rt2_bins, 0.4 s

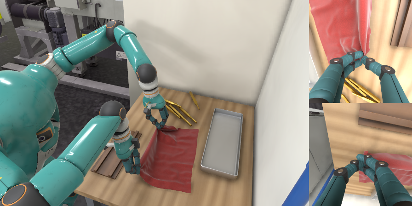R 506 -152 941, 23 -8 -97, 6 100 -7, 0, tips 0 7 141, 12 -1 147, -12 -5 144. L 574 83 940, 23 -7 -97, -93 29 -24, 0, tips 0 8 145, 12 -2 145, -12 -2 146. Base. Camera 606 -624 1583, -6 80 -60, 100 8 1

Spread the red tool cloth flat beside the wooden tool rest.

0 121 130 126 129 133 128 255 128 128 128 128 128 128 128 128 128 122 130 126 129 134 128 255 128 128 128 128 128 128 128 128 128 128 128 128
